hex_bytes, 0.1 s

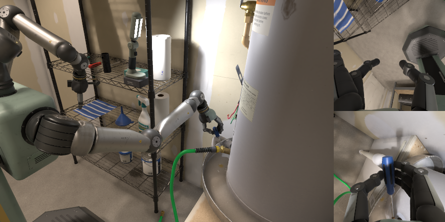R 267 669 996, 50 87 1, 87 -50 3, 18, tips 0 -19 144, 23 16 146, 0 17 146, -23 17 146. L -448 489 991, -26 95 18, 35 27 -90, 45, tips 0 33 145, 23 -103 129, 0 -30 146, -23 -101 131. Camera 1355, 0 48 88, 100 0 0

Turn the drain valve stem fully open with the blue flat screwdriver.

8068048068D67FD80EF9A800800800800800800800800800800800800800800800800800800A3D800800800800800800800800800800800800
